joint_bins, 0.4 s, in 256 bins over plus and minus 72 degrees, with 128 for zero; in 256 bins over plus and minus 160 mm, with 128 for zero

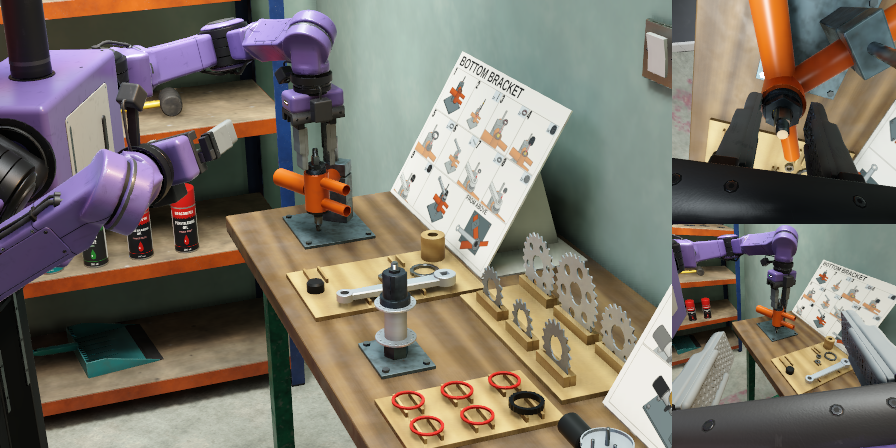R joints 145 111 62 116 9 -92 132, 363 -306 1215, 16 99 -7, 95 -13 29, 94. L joints 90 58 103 116 50 127 133, 445 213 1012, 0 0 -100, 87 50 0, 38. Torso joints 727. Camera 697 -1582 1645, -11 92 -38, 99 11 -4

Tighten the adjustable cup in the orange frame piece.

128 128 128 128 128 128 128 255 128 128 128 128 128 128 131 1 128
